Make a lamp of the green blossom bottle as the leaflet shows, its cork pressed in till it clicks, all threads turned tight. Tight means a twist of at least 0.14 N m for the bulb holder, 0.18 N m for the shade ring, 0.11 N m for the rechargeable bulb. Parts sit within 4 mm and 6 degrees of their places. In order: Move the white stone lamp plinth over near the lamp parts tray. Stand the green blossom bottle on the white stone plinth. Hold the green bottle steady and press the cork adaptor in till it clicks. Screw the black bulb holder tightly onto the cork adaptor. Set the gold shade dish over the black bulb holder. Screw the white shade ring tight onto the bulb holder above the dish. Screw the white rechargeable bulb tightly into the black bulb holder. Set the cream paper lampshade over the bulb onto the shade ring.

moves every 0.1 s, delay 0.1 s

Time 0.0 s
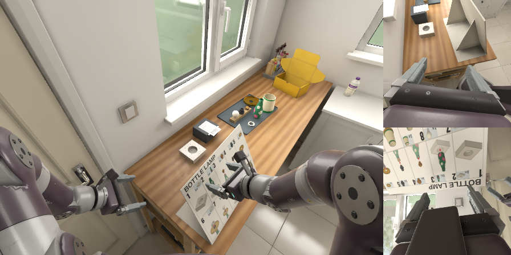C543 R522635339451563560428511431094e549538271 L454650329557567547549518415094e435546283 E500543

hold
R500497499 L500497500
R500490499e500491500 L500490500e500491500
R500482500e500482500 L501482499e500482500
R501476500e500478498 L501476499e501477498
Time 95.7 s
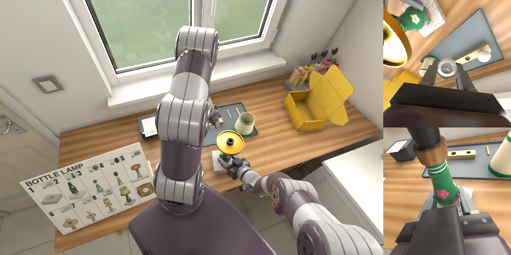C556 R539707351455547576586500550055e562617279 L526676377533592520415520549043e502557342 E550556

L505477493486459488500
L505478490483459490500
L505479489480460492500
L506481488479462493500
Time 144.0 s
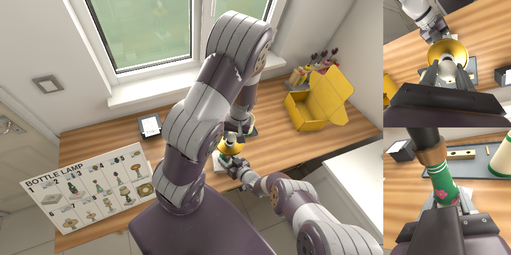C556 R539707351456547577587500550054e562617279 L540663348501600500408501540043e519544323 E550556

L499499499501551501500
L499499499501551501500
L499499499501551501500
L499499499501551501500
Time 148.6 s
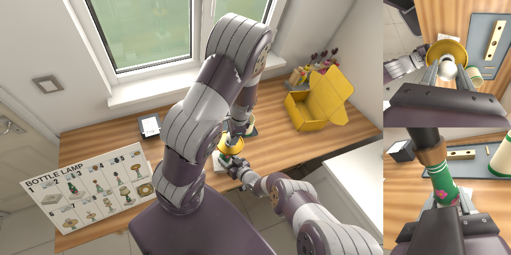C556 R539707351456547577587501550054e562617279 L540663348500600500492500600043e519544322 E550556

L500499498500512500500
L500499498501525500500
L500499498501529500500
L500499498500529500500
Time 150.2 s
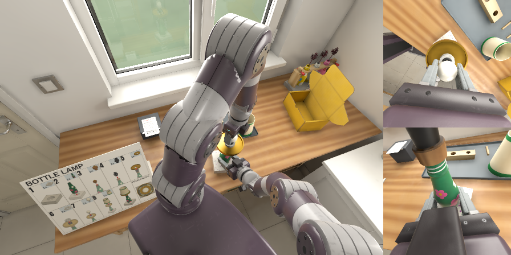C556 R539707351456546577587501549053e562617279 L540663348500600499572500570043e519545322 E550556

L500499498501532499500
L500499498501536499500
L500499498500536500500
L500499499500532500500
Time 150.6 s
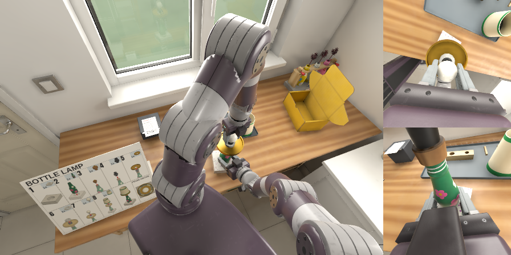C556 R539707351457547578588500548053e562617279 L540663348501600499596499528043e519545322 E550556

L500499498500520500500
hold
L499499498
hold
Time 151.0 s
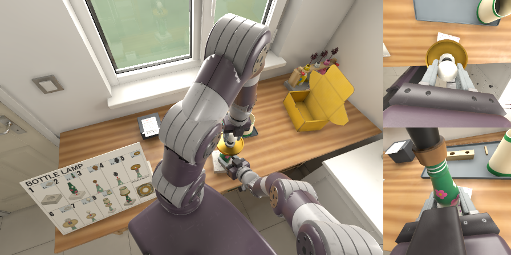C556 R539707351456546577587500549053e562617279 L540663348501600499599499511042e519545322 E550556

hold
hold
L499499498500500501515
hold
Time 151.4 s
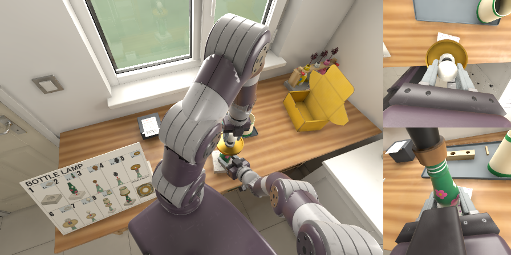C556 R539707351456547577587500550053e562617279 L540663348501600499599500511057e519545322 E550556

hold
hold
L500491498
L500477498
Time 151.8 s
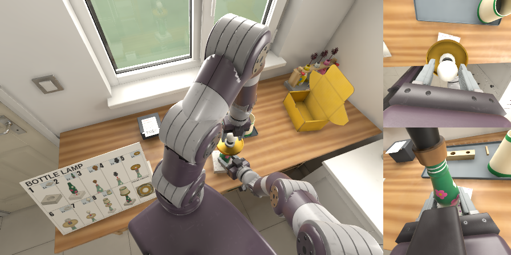C556 R539707351456547577587501550053e562617278 L540662348500600499599500511057e518544321 E550556

L501470501502501501505
L503472505503502504500
L508481513507503506514
L515495525512504508500
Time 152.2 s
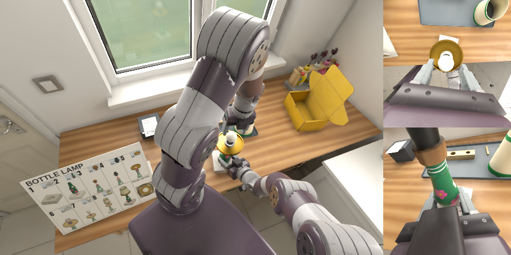C556 R539707351456547577587500550053e562617279 L542651351495600505600504508076e516539316 E550556

L523508536518505505518
L529518543523508498500
L532525543523511494500
L532531540517512494500
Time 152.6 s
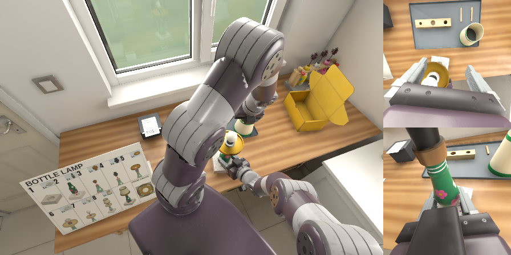C556 R539707351456547577587501550053e562617279 L555661372498593537600503496094e526548321 E550556

L531537536510511495500
L528542533502511495500
L525543530499511496500
L522540528502509498500
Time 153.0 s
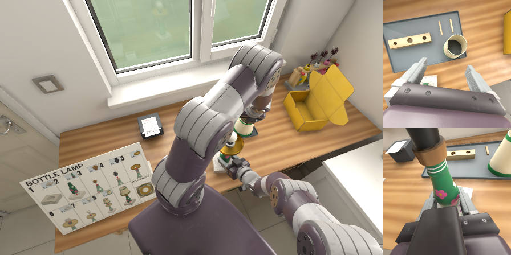C556 R539707350456547577587501550053e562617278 L565677385508592539598499482094e534566334 E550556

L518532523504506500500
L513522515505504500500
L509514510504502499500
L506509506503501498500
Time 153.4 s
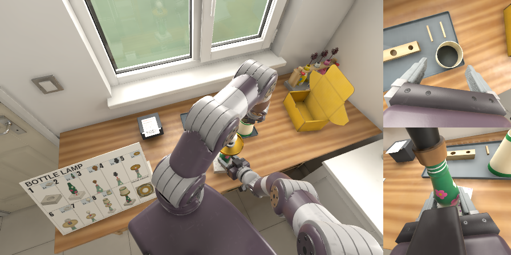C556 R539707350456547577587501550053e562617278 L572689393511590543597500476094e538580339 E550556

L503505503
R500499499
hold
hold
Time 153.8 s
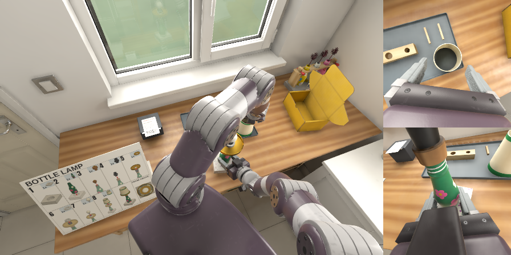C556 R539707350456547577587501550053e562617278 L572690394512589544597499476094e538582339 E550556

L500499499
hold
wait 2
L501506502
L502514507
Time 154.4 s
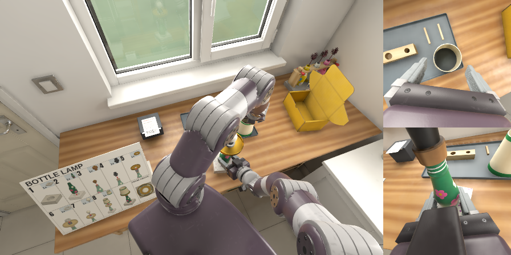C556 R539707351456547577587501550053e562617279 L573691395512589544597499476094e539583340 E550556

L502519509
L503519509
L502515507
L501510504501501500500
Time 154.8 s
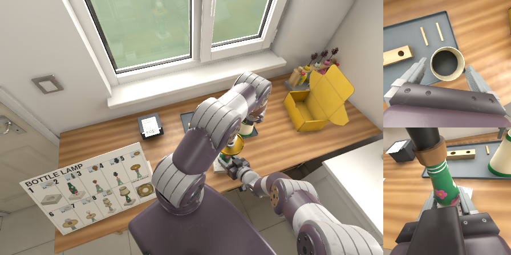C556 R539707350456547577587501550053e562617278 L574700399512589544597499476094e540592343 E550556

L500504501
L500500500
hold
L500499499500500500497
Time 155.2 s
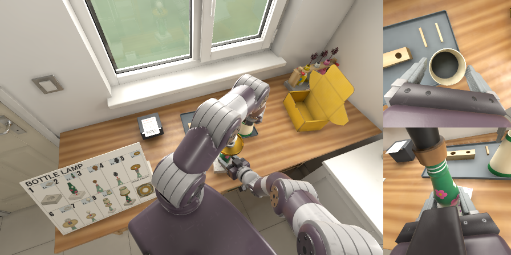C556 R539707350456547577587501550053e562617278 L574701400512589544597500475094e540593344 E550556

L500499498500500500496
L499499498500500500497
hold
L500499498500500500497
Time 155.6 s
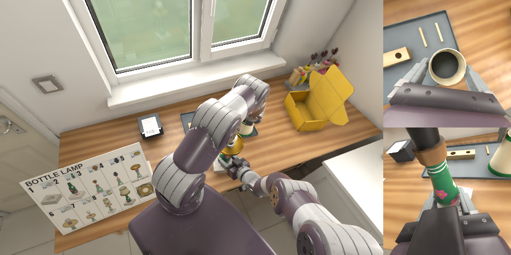C556 R539707350456547577587501550053e562617278 L574701400512589544597499475085e540593344 E550556

hold
L500499499500500500497
hold
hold
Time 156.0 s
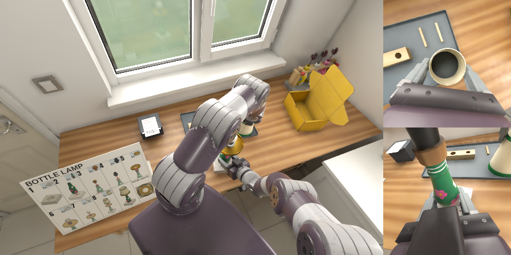C556 R539707350456547577587501550053e562617278 L574701400512589544597499475083e540593344 E550556

L499499498500500500497
hold
hold
hold
L500486498501499500500
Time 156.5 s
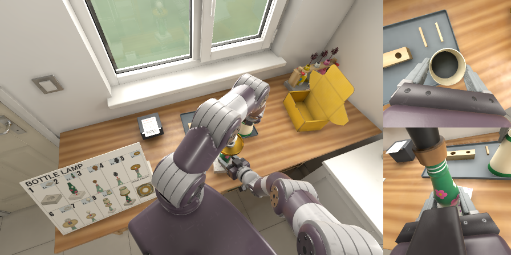C556 R539707350456547577587501550053e562617278 L574701400512589543597499475082e540593344 E550556

L499472496
L495460491500498500500
L491452486500496500500
L489447482500495500500
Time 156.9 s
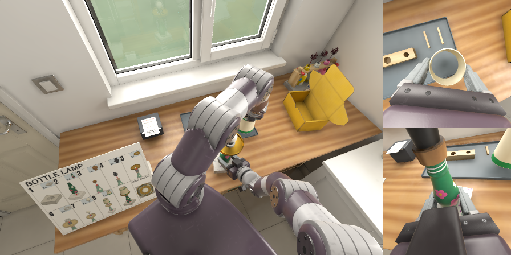C556 R539707351456546577587501550053e562617278 L572685397511589545598499478082e538578340 E550556

L488445480499494501500
L487444479499493501500
L487444478499493501500
L486445478499492501500
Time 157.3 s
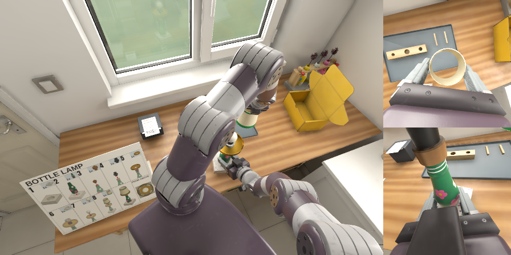C556 R539707351456546577587501550053e562617279 L567661389506589546599499487082e532557330 E550556

L486445477499492501500
L486446475499492500500
L484447473499492501500
L482450470500493501500
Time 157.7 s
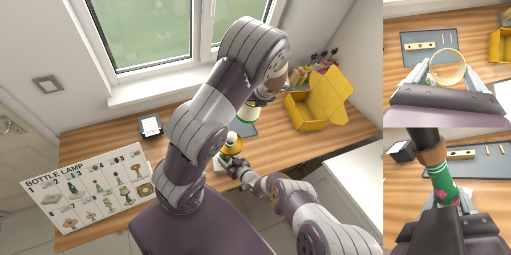C556 R539707351456546577587501550053e562617279 L560638379501589546600499499082e522541316 E550556

L480454467499493501500
L477463461499493501500
L474474456499494501500
L472491453499495501500
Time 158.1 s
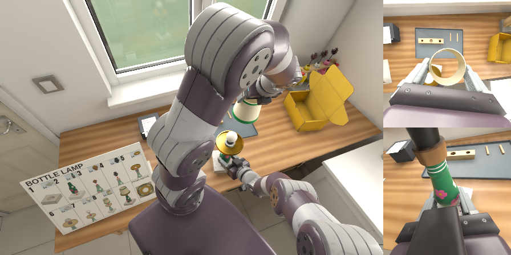C556 R539707351456546577587501550053e562617279 L551622363497589546600499509082e508532300 E550556

L473507455499495500500
L480523466499496500500
L488535478499496501500e510503504
L495539489499496501500e522507513
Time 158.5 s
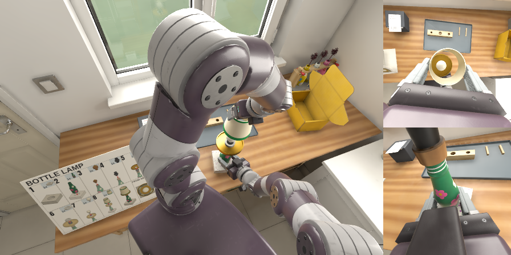C556 R540708351456547577587500549053e562617279 L542631348493589546599500515082e504532296 E550556

L499536495499497500500e525509515
L499527497500498500500
L499517498
L500510498
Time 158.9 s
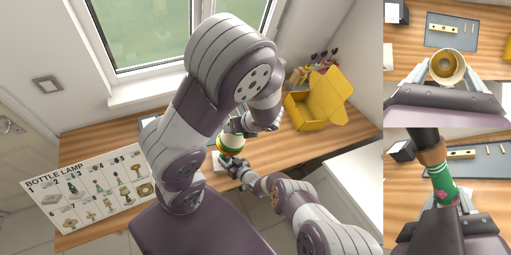C556 R539708351456546577587501550053e562617279 L541643347491589545598500518082e512535300 E550556

L500507498
hold
L500500498
hold
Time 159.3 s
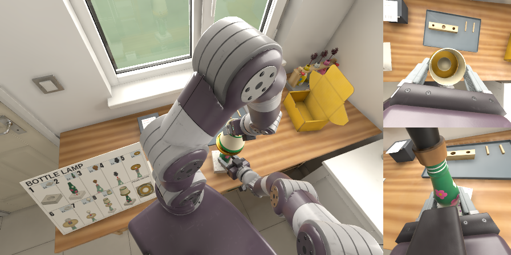C556 R539708351456546577587501550053e562617279 L541645347492589545598500518082e514536301 E550556

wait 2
L499500499
L497501499
L496502499
L497503499
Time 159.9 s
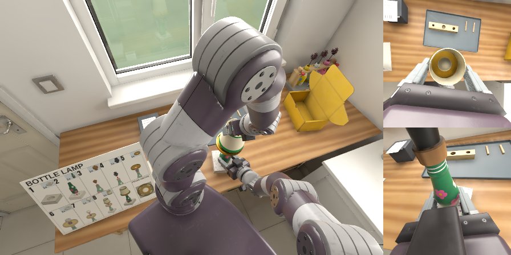C556 R539708351456547577587501550053e562617279 L541646348492589545598500518082e514537301 E550556

L498504498
L499504498
L500504498
L500504499
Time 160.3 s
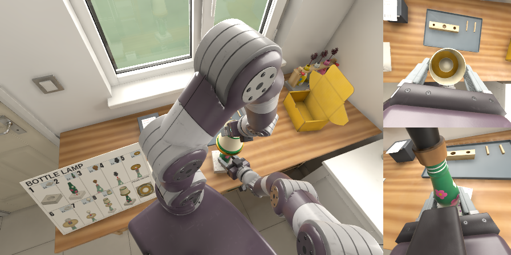C556 R539708351456547577587501550053e562617279 L540649348492589545598500518082e515538302 E550556

L500504498
L500505498
L500503498
hold
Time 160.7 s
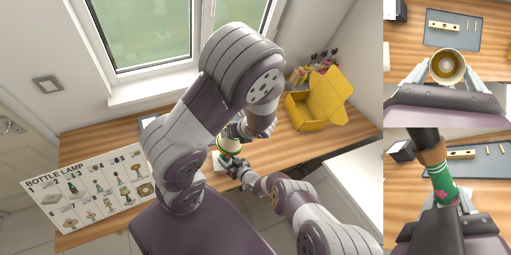C556 R539708351456546577587501550053e562617279 L540650348492589545598500518082e516539303 E550556

L499499499
hold
hold
L500499498
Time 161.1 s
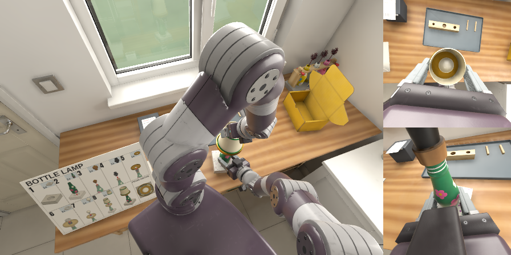C556 R539708351456546577587501550053e562617279 L540650348492589545598500518082e516539303 E550556

hold
hold
R500499499500500500540 L500499498500500500512
hold
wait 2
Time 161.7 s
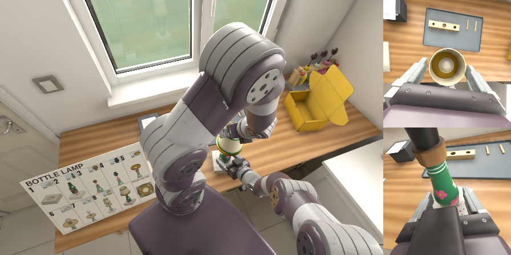C556 R539707351456546577587501550093e562617279 L540650348492589545598500518094e516539303 E550556

R502496493 L499492498
R507491485 L499478498
R511486478 L500470497
R514483473 L501472494
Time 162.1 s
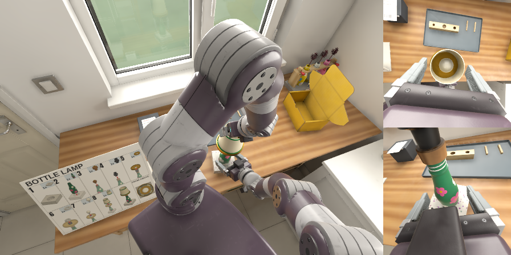C556 R541705347456547577587501550093e564612277 L540644347492589545598500518094e511535300 E550556

R516482471 L502477488
R516481471 L503483481
R515483473 L505487472
R512486478 L506489463
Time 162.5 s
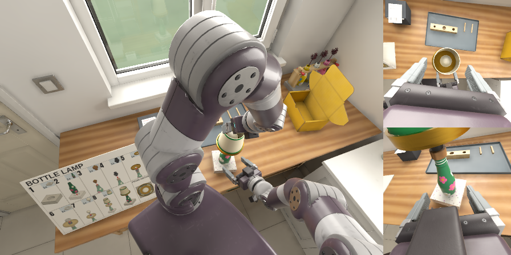C556 R550697333456547577587500549093e571603272 L541635340492589545598500518094e505532294 E550556

R507490485 L507491461
L506493465
L503495476
L501498489
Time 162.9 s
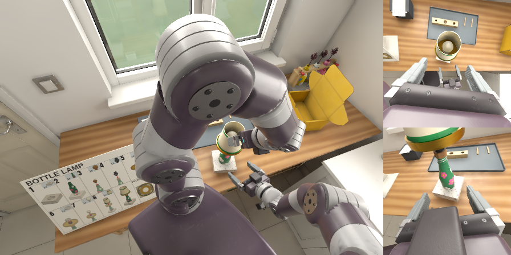C556 R552695330456547577587501550093e573600270 L544632326492588546598500518094e502531291 E550556

hold
R500499499
hold
hold
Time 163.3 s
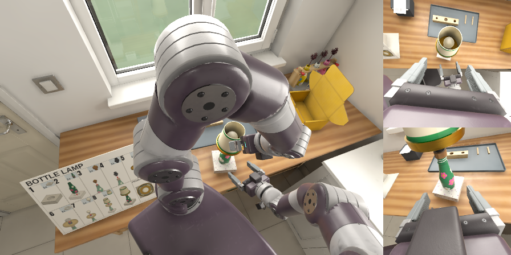C556 R552695330456547577587501550093e573600270 L544632325492589545598500518094e502531290 E550556

hold
hold
hold
hold
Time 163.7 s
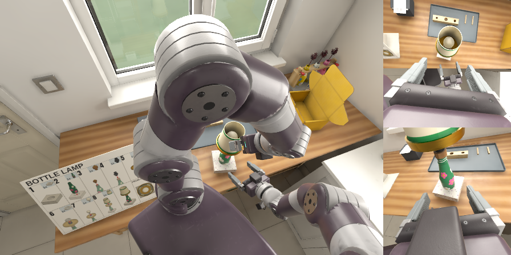C556 R552695330456547577587501550093e573600270 L544632326492589545598500518094e502531290 E550556

hold
hold
hold
hold
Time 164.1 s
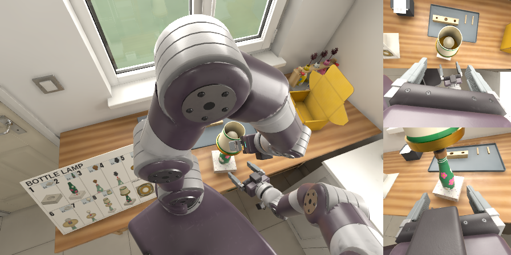C556 R552695330456547577587501550093e573600270 L544632326492589545598500518094e502531290 E550556

done
